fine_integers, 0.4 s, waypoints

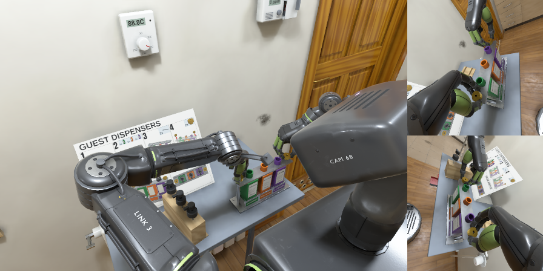R 405 -275 1045, 0 1 -100, 53 85 1, 17, tips 15 30 124, 23 63 125, 6 61 124, -9 40 60, -21 39 54. L 402 -67 1042, 0 1 -100, -63 77 1, 17, tips 16 -32 123, 24 -64 125, 6 -62 124, -10 -40 60, -21 -39 55. Base. Camera -63 295 1625, 73 -37 -58, -48 -87 -4
40516,-27532,104480,-8658,-30133,-163,1659,1518,3049,12413,2322,6281,12454,624,6134,12421,-936,3993,5988,-2108,3936,5408,40235,-6737,104223,-10572,29555,185,1650,1558,-3169,12336,2367,-6397,12506,559,-6241,12368,-969,-3972,6003,-2079,-3937,5454,0,0,0

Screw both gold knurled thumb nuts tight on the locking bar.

40422,-27242,104135,-18010,-25649,-137,222,1918,5549,11513,2171,5304,12159,524,5234,12021,-1036,4093,5688,-2108,4036,5208,40291,-6562,104287,-976,31380,132,242,1649,-5149,11631,2222,-5213,12119,542,-5450,12007,-981,-3986,5879,-2110,-4041,5189,-6,25,2
